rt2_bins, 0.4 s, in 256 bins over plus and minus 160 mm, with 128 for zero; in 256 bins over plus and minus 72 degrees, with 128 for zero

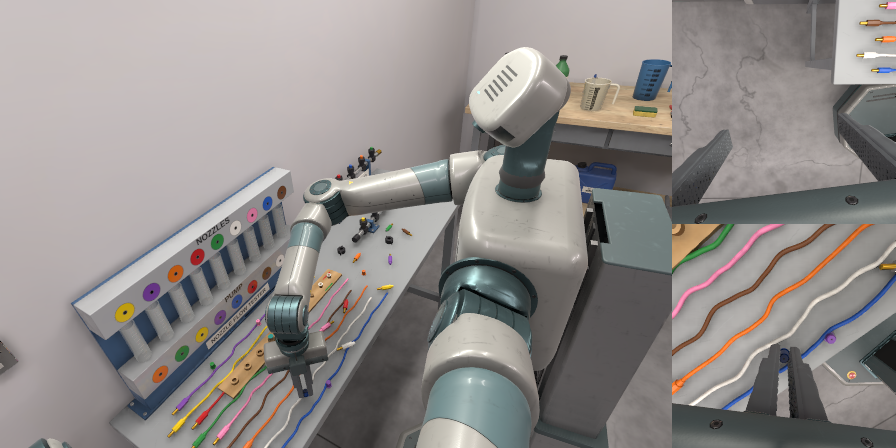R 421 190 42, 0 0 -100, -81 -58 1, 11. L 397 603 260, 0 0 -100, 0 -100 0, 128. Base. Camera 75 613 876, 38 -73 -57, -91 -40 -9

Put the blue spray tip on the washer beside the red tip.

0 134 57 142 128 128 128 239 128 128 128 128 128 128 0 128 128 128
